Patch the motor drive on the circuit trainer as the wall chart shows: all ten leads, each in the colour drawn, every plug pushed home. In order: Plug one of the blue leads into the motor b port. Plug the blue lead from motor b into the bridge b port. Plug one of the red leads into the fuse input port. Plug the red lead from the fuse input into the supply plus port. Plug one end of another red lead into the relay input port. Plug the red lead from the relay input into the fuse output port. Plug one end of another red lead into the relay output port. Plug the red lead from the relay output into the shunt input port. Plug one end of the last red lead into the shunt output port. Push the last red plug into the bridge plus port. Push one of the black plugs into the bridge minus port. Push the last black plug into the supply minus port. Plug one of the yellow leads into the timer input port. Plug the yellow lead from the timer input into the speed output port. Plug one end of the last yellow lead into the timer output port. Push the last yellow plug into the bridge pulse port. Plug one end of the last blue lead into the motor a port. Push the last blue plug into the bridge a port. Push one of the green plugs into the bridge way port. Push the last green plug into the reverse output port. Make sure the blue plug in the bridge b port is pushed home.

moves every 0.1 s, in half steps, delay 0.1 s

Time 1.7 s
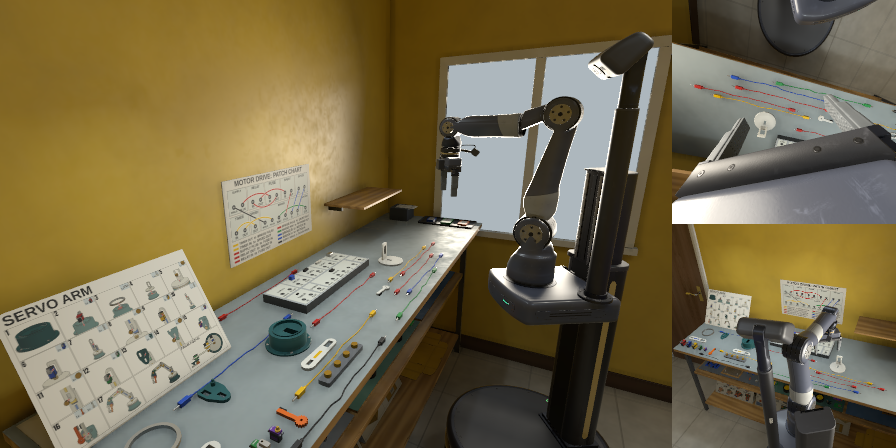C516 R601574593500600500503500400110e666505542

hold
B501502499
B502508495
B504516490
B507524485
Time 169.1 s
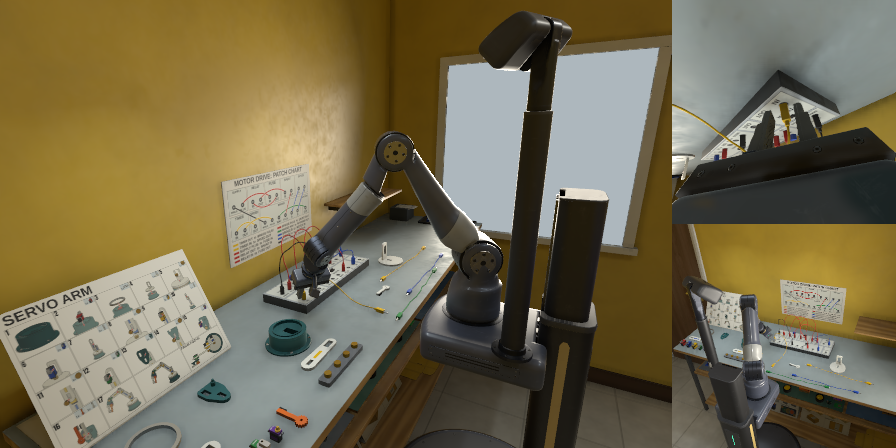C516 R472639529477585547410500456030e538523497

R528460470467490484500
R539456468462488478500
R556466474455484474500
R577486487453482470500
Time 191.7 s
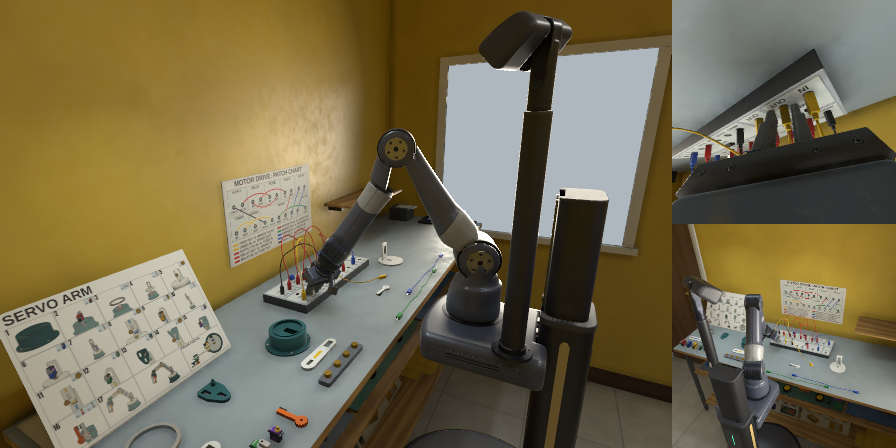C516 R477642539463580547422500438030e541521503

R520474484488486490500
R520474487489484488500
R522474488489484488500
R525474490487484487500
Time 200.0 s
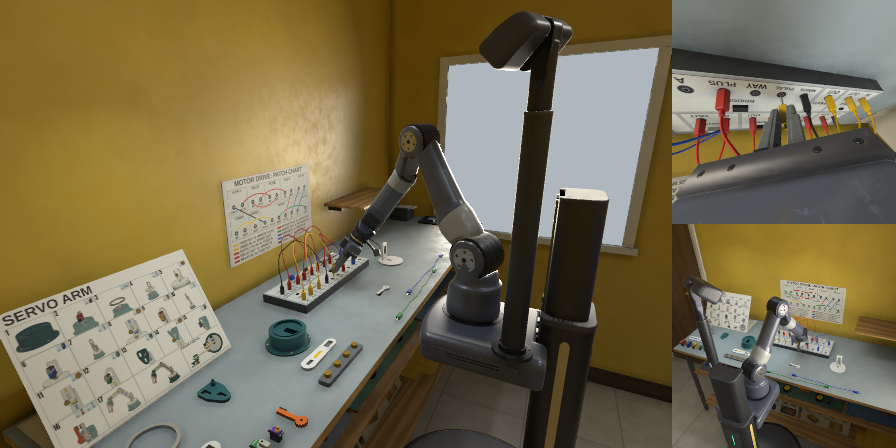C516 R495637572440580499503501400011e560521534

R496508500
R497506498
R498502499
R500502500
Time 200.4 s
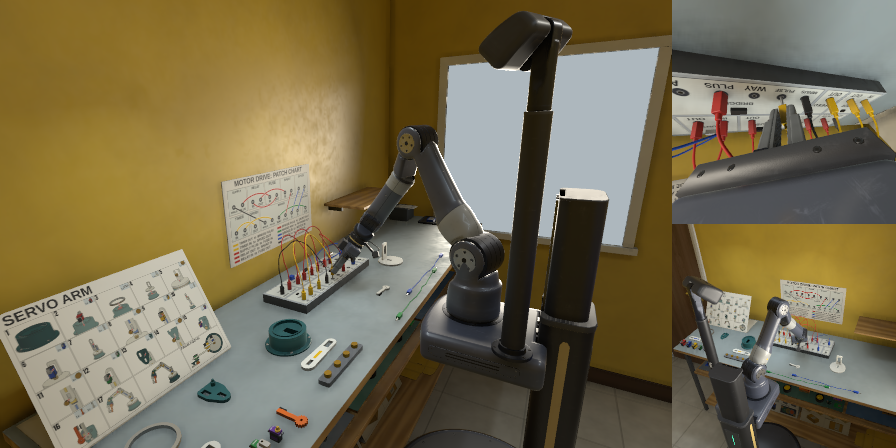C516 R494639572440580499503501400011e558523535

R502504501
R503508499
R503514499
R502518501
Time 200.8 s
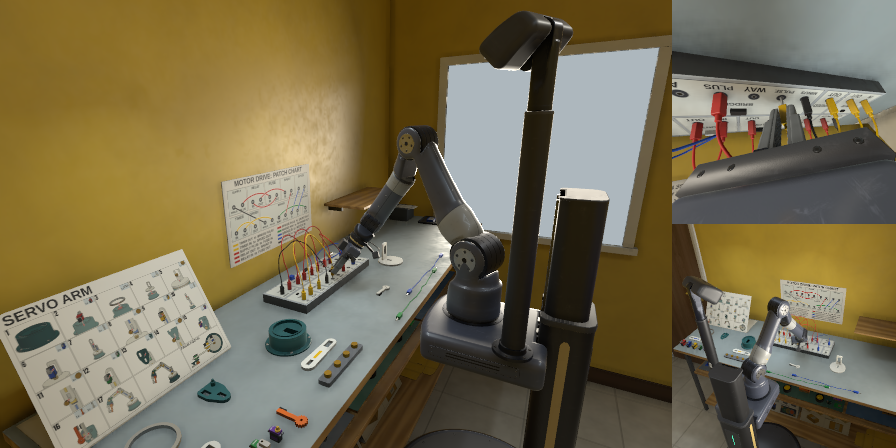C516 R494640571439579499503501400011e558523536

R502514501
R502514501
R502516501
R502518501
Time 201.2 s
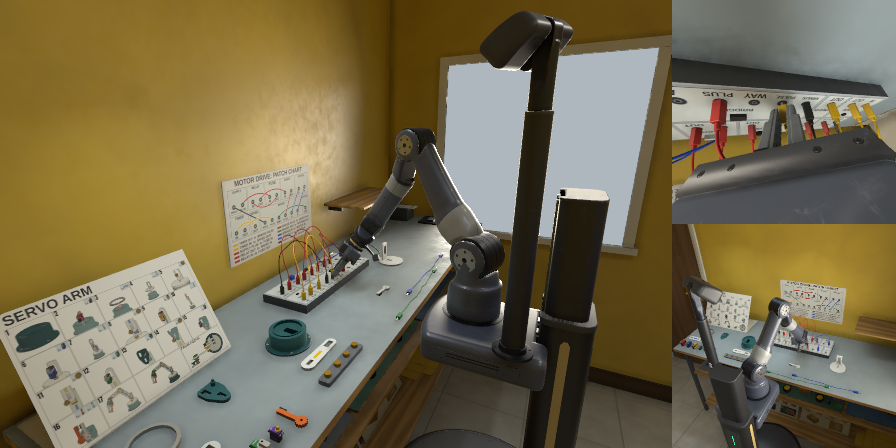C516 R494642571439579499503501400011e557524537

R502522501499500497500
R502520501
R502524501
R499500502500500500500
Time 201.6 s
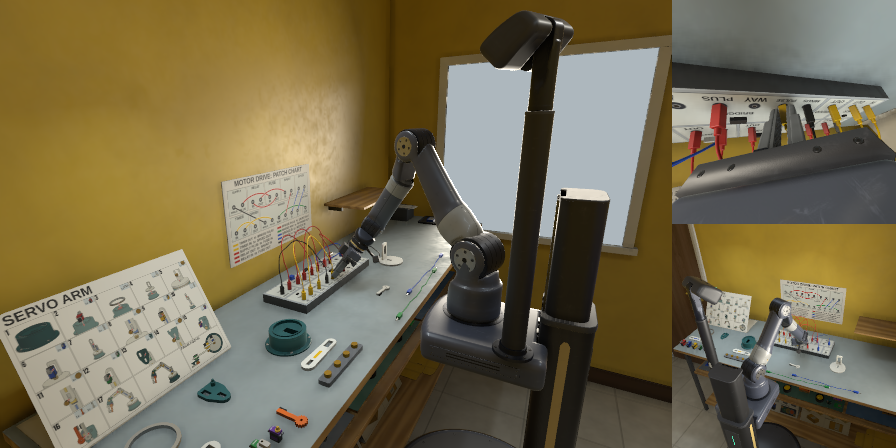C516 R494643571438578498504500400011e557525538

R499500502499500497500
hold
hold
hold
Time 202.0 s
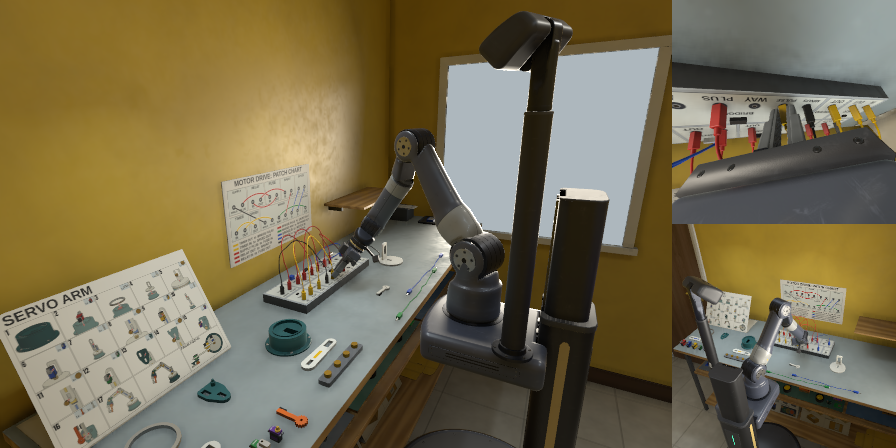C516 R494643571439579497504500400011e557525538

hold
R500500500500500500500
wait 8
R500500500500500500510
R500500500500500500506
hold
R503498499
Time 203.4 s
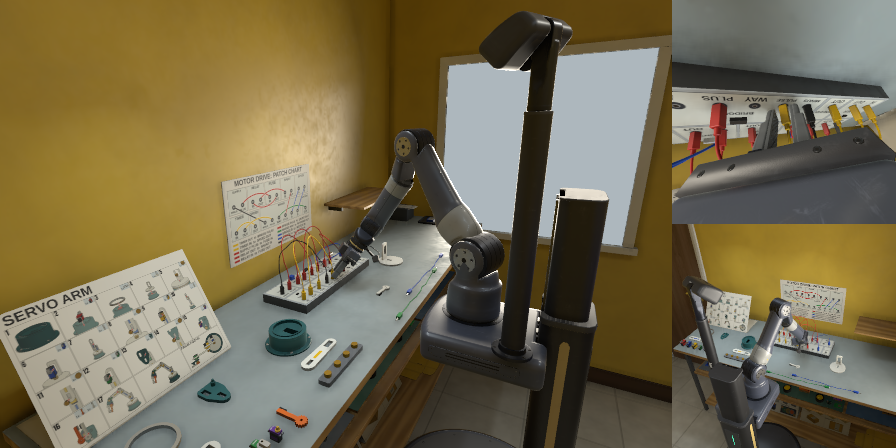C516 R494643572439579497504500400017e557525538

R510492499501502498513
R525474502
R544454502
R563434502
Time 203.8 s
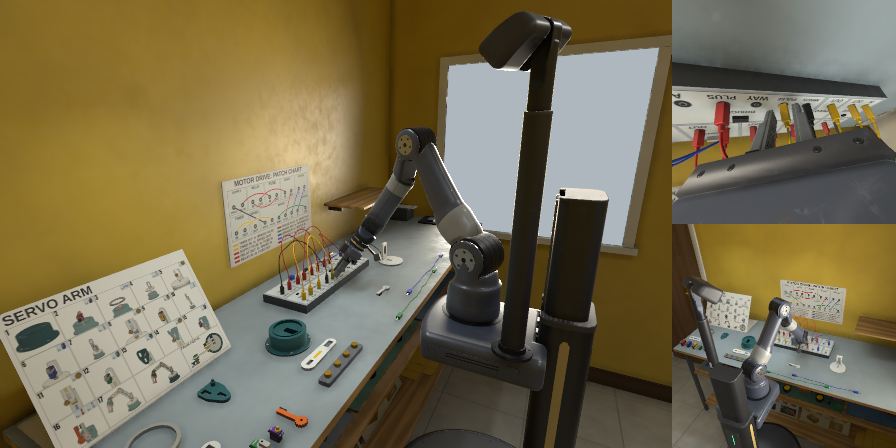C516 R498639572440580498503500400030e562521535

R576424503500498496500
R588418506502494489500
R599422512501486479500
R611442527504476464500
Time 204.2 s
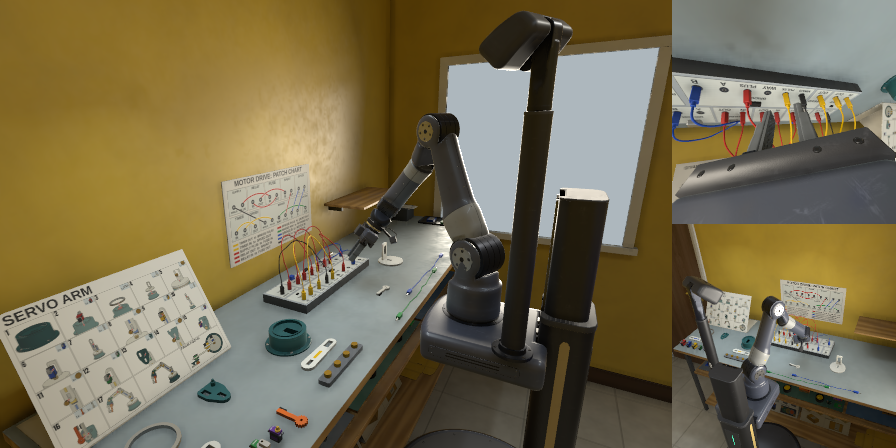C516 R515623573444583497506501400030e576511523

R619468544507470452500
R619494558510470450500
R619512570514468447500
R616524575517466447500
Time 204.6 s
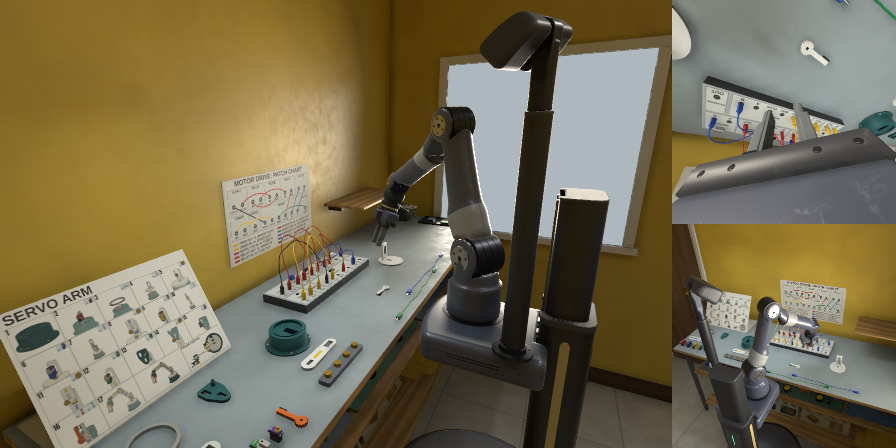C516 R540617583475597494528501404030e580511525

R613532576520466449500
R608534575524468451500
R609534578527466453500
R608534580529466454500
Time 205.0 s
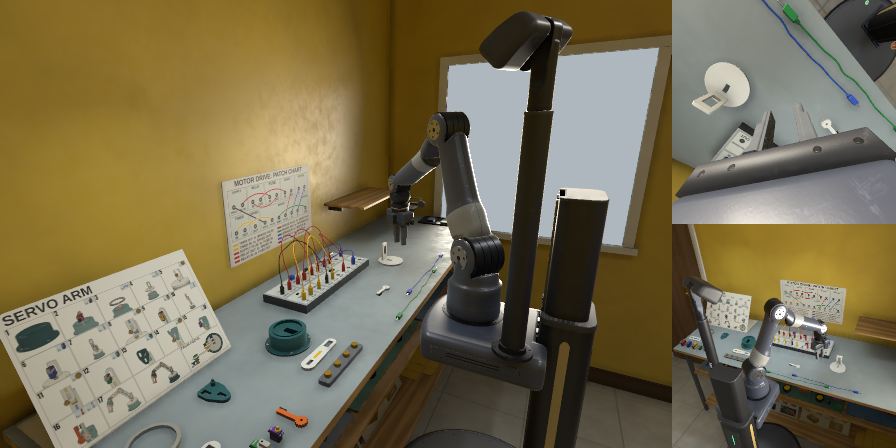C516 R562623597508600505549500413030e579514531

R606534579532468456500
R602534578536468459500
R595532571534470465500
R581528563531472470500
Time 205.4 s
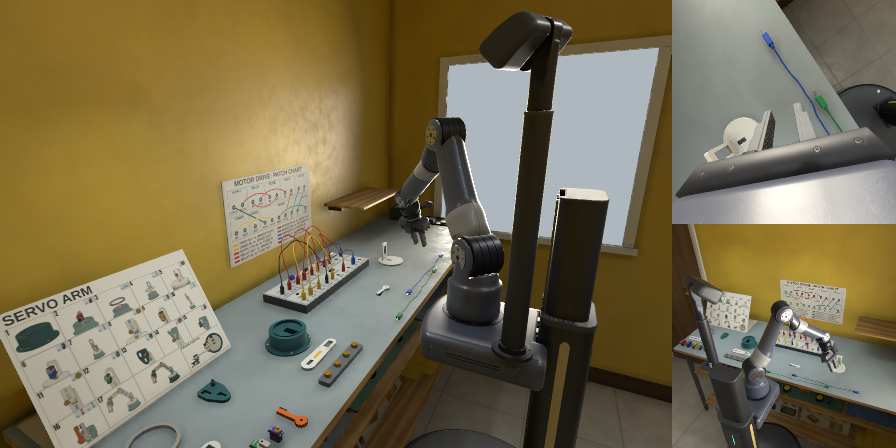C516 R588631616536586536571500429030e581520541

R564526552527476477500
R554526546526480481500
R545526540521484485500
R540528537517486487500
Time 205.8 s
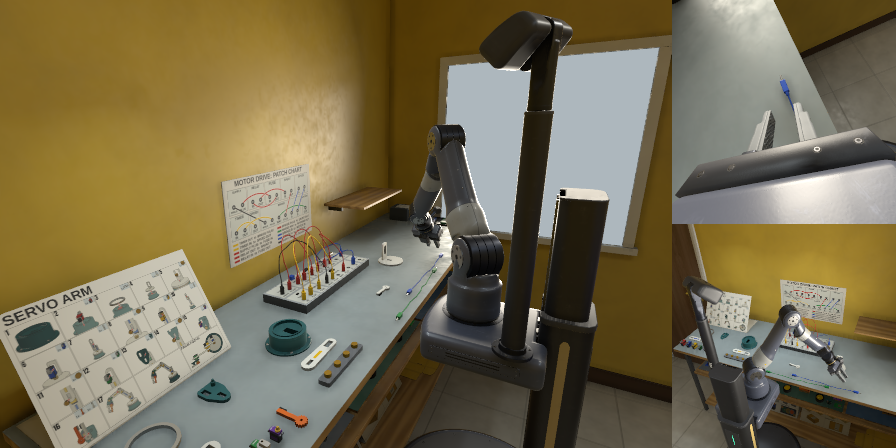C516 R601637628541571557581500442030e584525550

R534530533515488491500
R526532526510492495500
R517526518507496497500
R507514507504498498500
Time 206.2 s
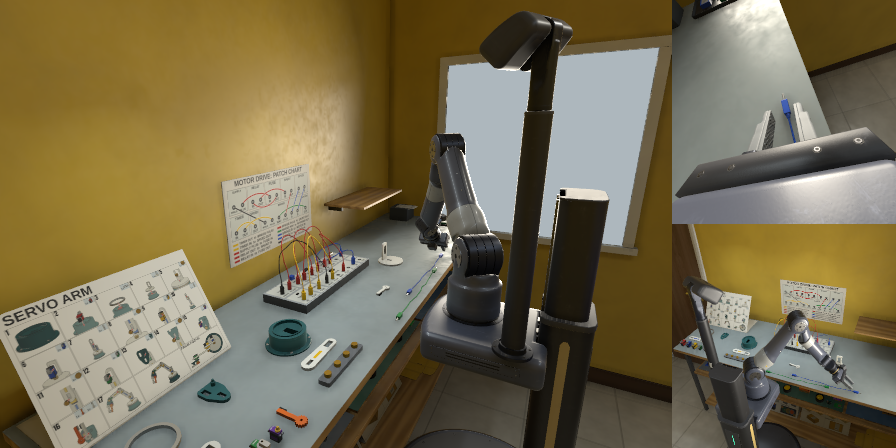C516 R608643634541564565585500448030e587531557

hold
hold
hold
hold
hold
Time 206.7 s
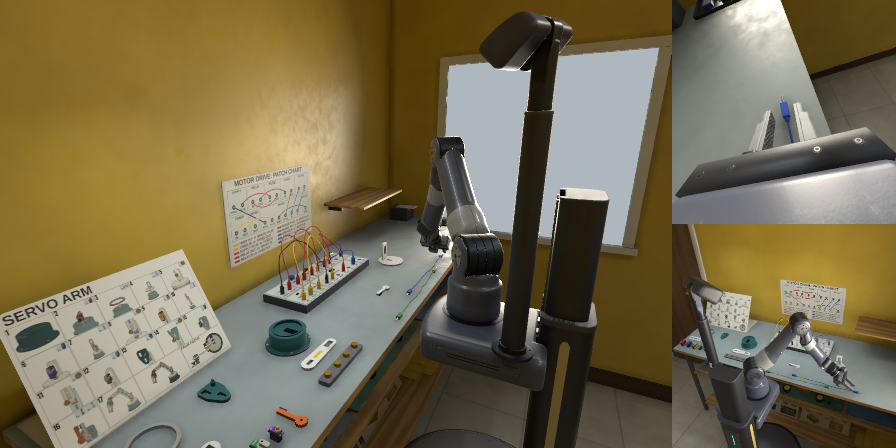C516 R609645635541562567586500448030e587533559

hold
R505510508500498500500
R509520515
R510524518
R507522516
R505520510500498500500
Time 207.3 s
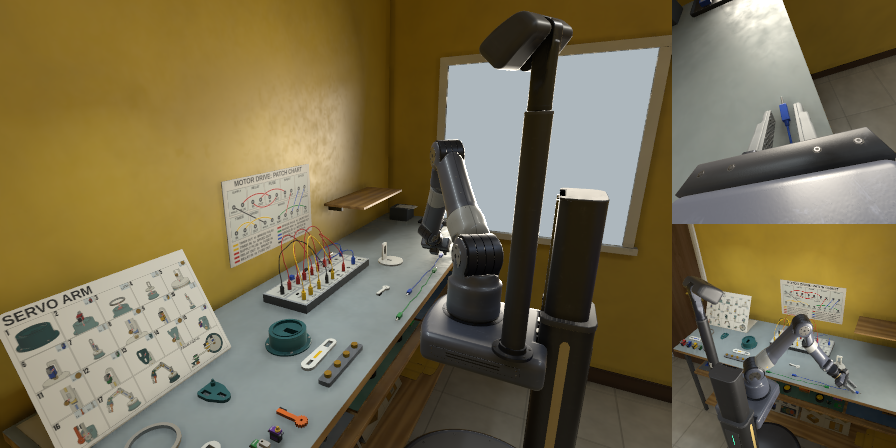C516 R610649638540563567586500449030e588537563

R505512508
R503508502
R500506500501500498470
hold
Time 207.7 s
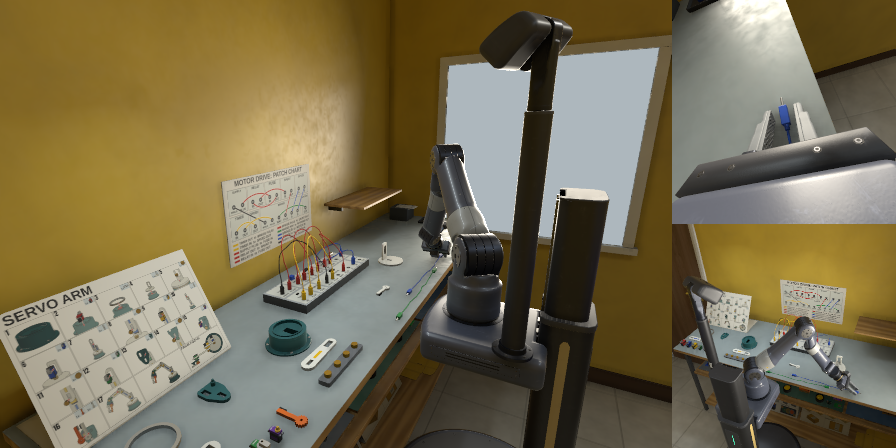C516 R611652640539563567586500450030e589539564

hold
hold
R505504496499500502500
hold
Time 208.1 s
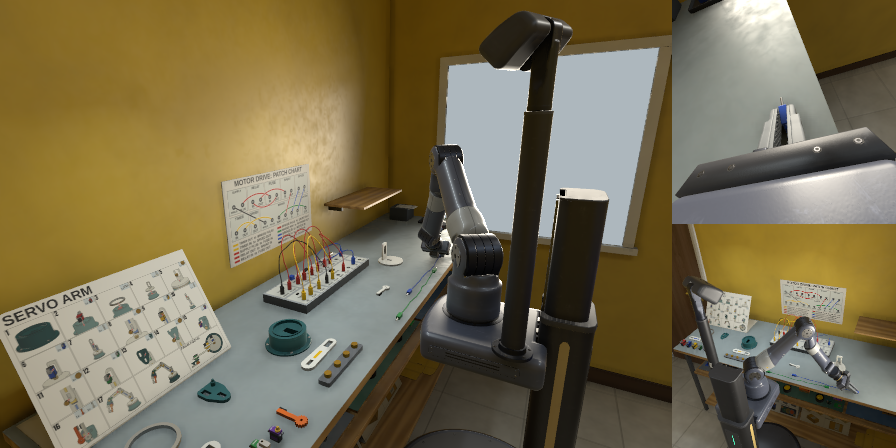C516 R611652640540562568586499450011e588539565

hold
hold
R500486500496504502500
R498468503493506503500
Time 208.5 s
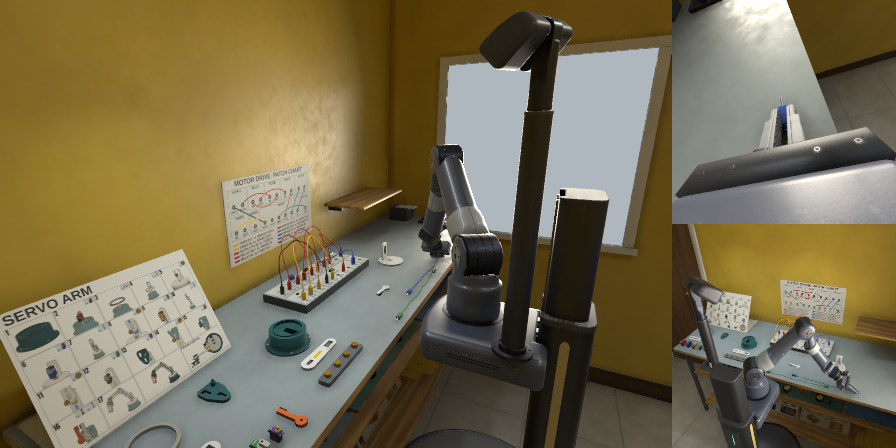C516 R611652640540562567586500450011e589539565

R489458507491508506500
R480460506489510507500
R469462504487512509500
R460466503486512510500
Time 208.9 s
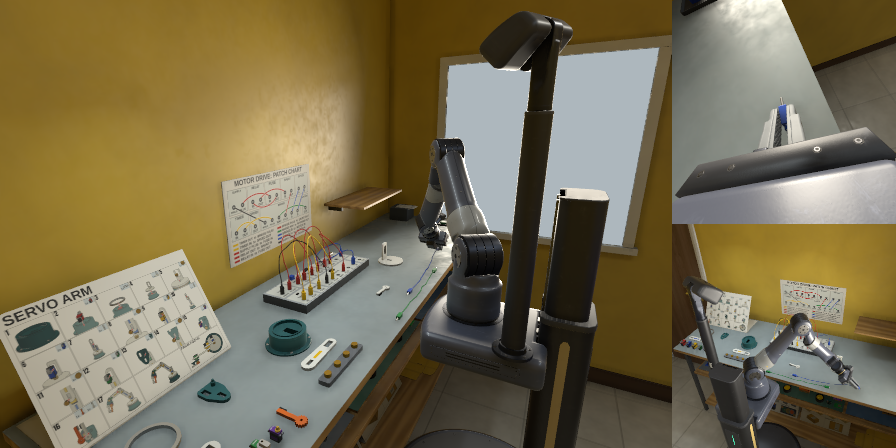C516 R607642641541570559582500443011e586533559

R447468505483516513500
R434468503478520517500
R412468501473524523500
R393464501472528530500
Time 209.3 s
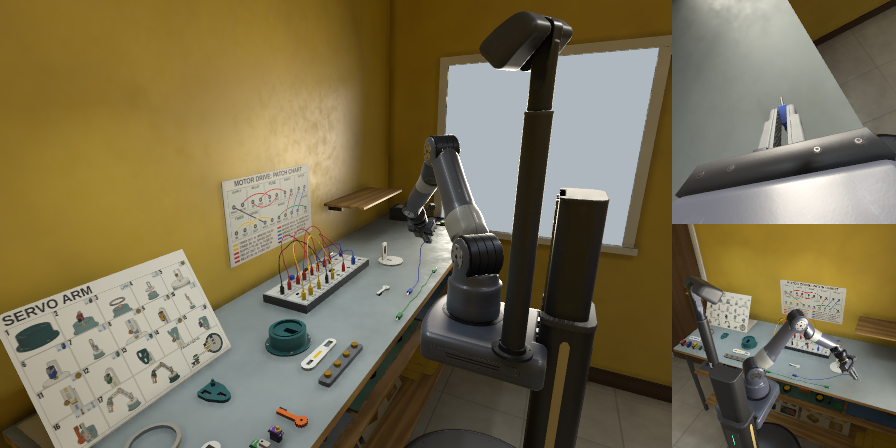C516 R595636643540580544574499433011e582531557

R377462496470532536500
R373462488468534539500
R372460478471534543500
R373462472475534543500
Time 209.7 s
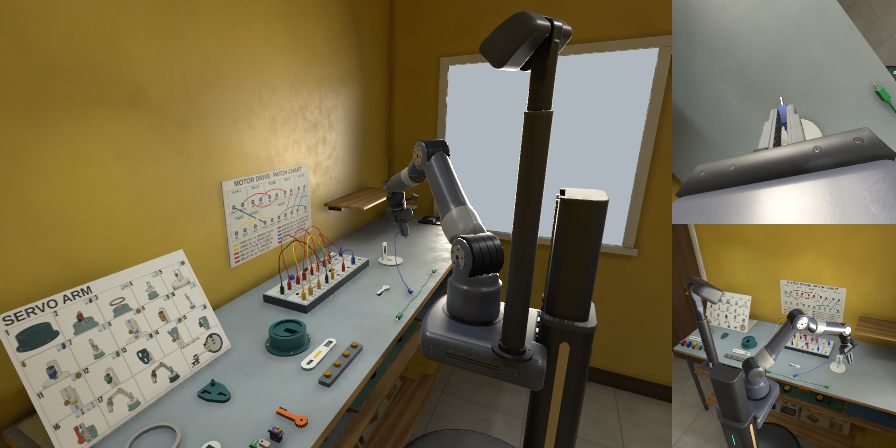C516 R565626641520597513553501415011e573536559

R370472466477536544500
R367486459477538547500
R370502456481538549500
R372516452485538550500
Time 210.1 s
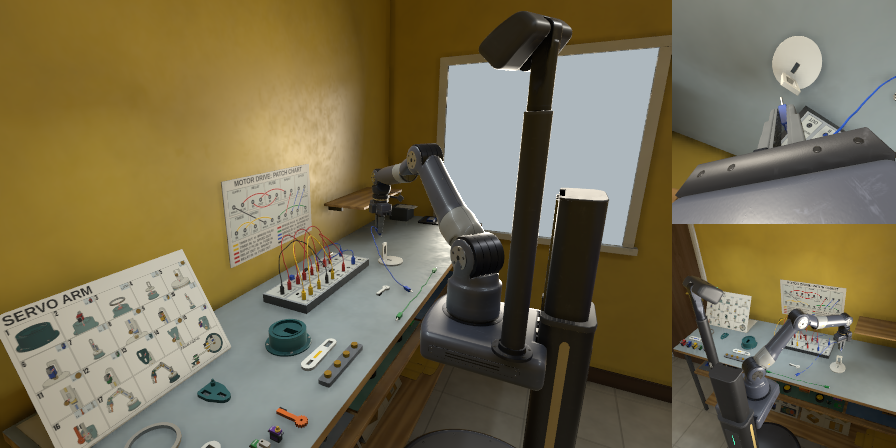C516 R536623633487599496528500404011e569538559

R379530452491536549500
R382538454493536548500
R397542461496534545500
R413542469498528537500
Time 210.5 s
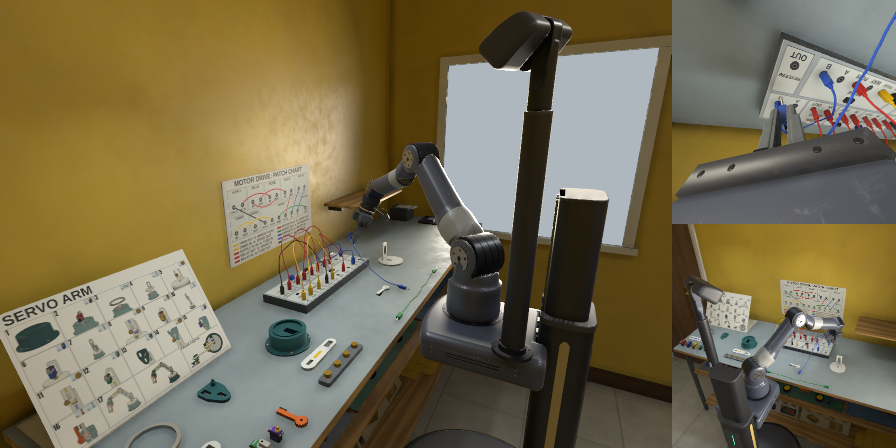C516 R509630623452588499503500400011e565537557

R437538479500520526500
R459532486501514517500
R481520493
hold
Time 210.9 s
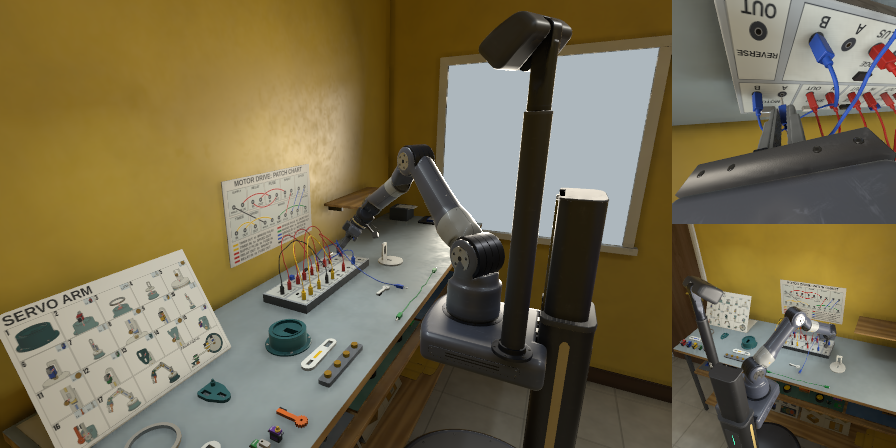C516 R499637620441580505492501400011e562539557

hold
hold
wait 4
R501502498
R498506499
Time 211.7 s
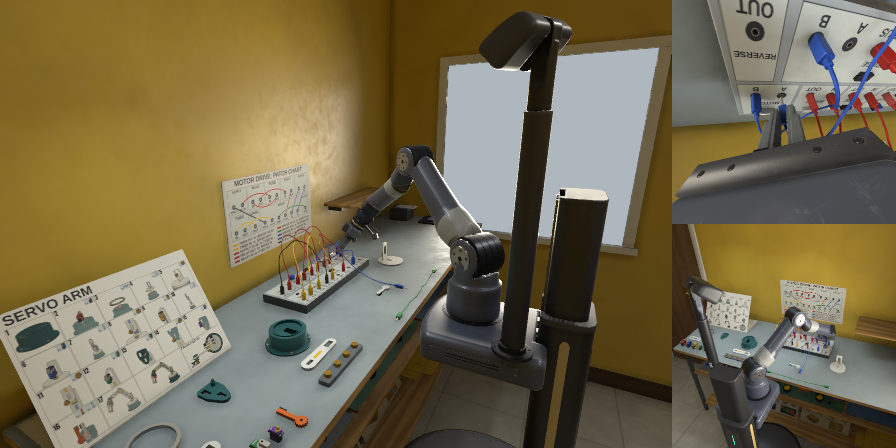C516 R499637620441581505492501400011e562539557

R496508500
R494506498
R497504498
R498502499
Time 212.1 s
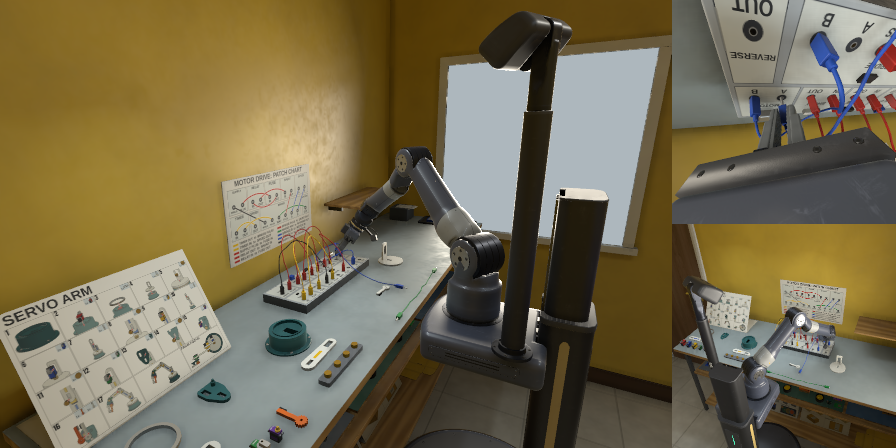C516 R498639620441581505492501400011e561540558

R500502500
R501504498
R504508498
R504510498
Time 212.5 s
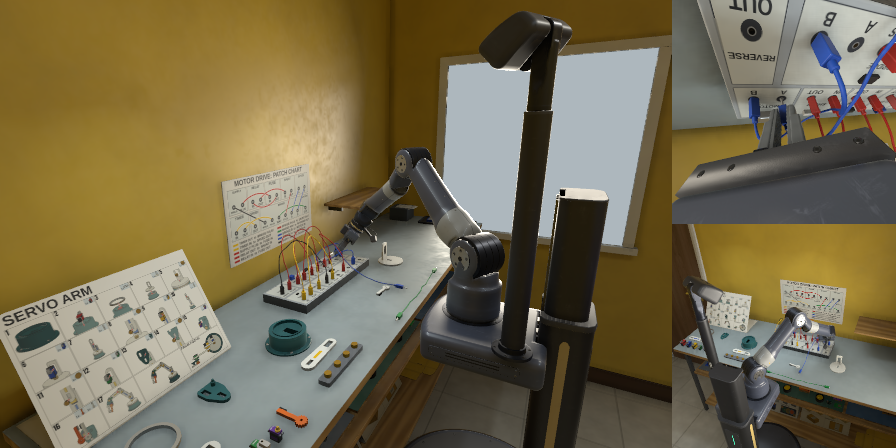C516 R497640620441580505492501400011e560540558

R504512498
R504516498
R504514498
R504516498
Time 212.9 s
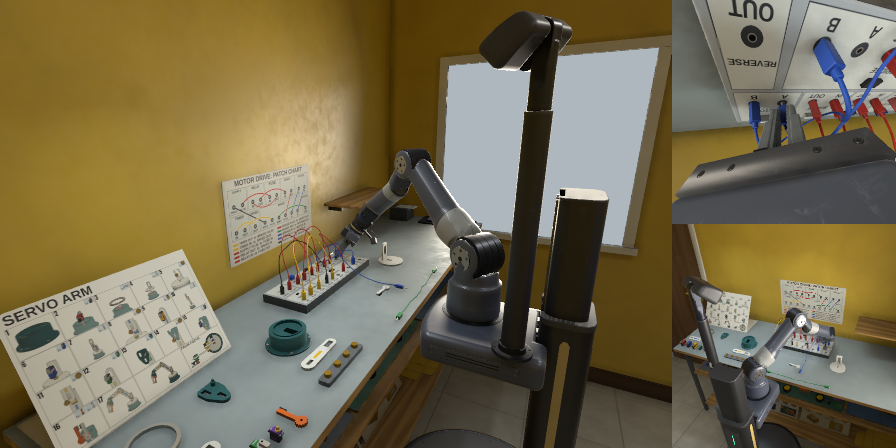C516 R497641620440580505492501400011e560541559

R504520498
R504522498
R504524498
R504524498
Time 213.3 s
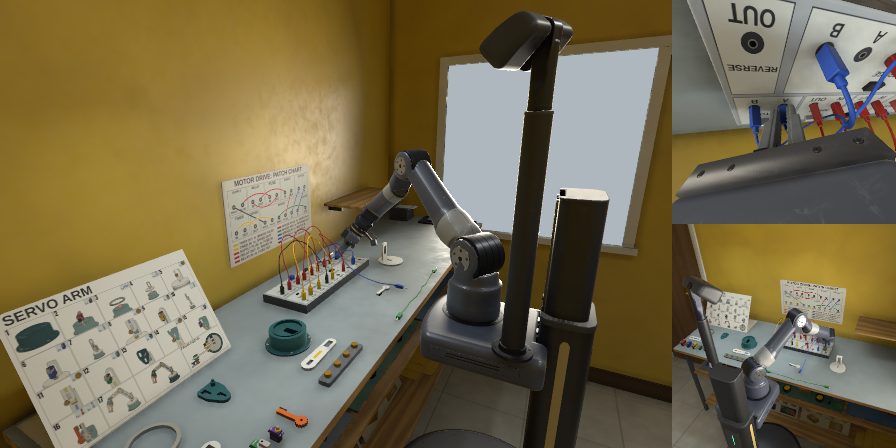C516 R498643620439579505492501400011e560542559

R504528498
R500500500500500500500
R503500499499500497500
hold
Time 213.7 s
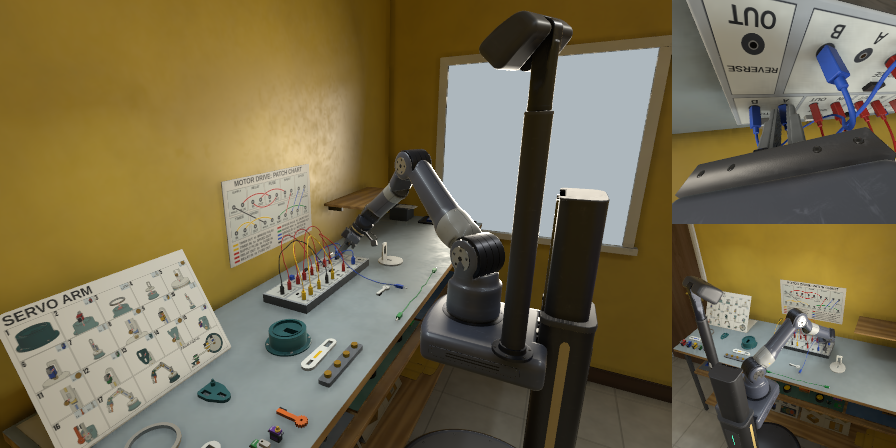C516 R498643621439579505492501400011e560542559

hold
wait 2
R503502499499500497510
R503502499499500497506
R503498499499500497515
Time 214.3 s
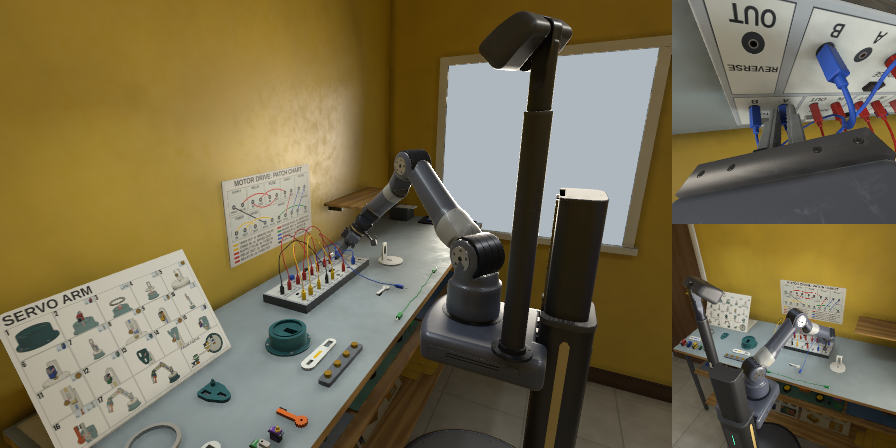C516 R498643621440580505492500400020e560542560

R515482498499504490500
R529466495499506483500
R545454488496508472500
R558448482494512461500
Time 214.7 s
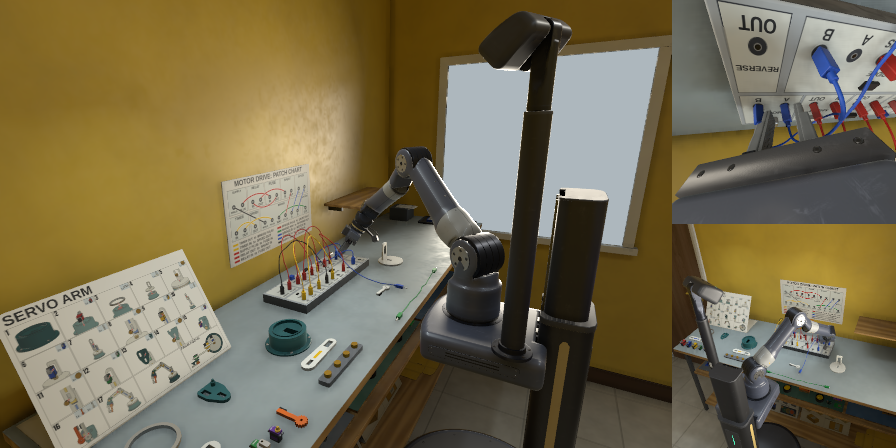C516 R501640620446584506490500401030e561539557

R568450472492516452500
R577460456491518447500
R578480440489518443500
R575498426486518444500
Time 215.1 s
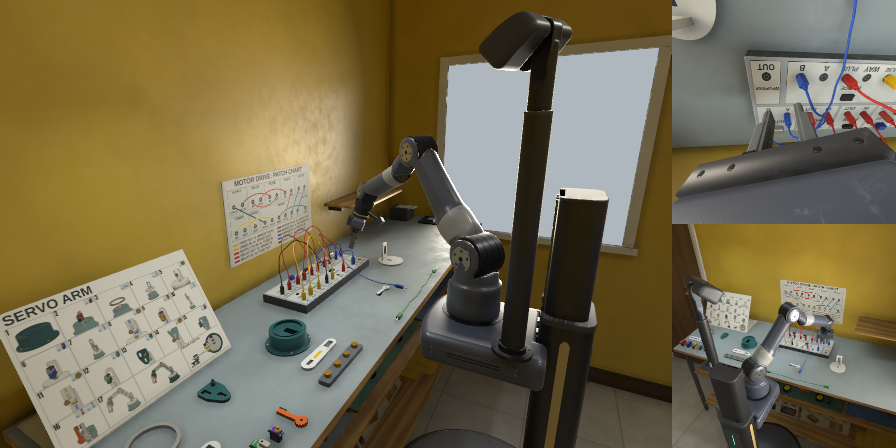C516 R517629613482598504477500403030e562528546

R566512418483518444500
R561516415482518446500
R558520411480518445500
R556520410478518446500
